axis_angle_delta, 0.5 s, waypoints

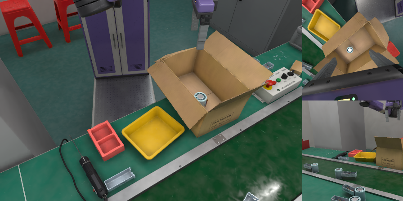R 619 316 364, -1 3 -100, -100 9 1, 110. Camera 1284 59 802, -65 9 -75, 13 99 0

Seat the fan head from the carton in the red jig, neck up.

position: 0.5 0.5 -1.3; gripper: 9.6
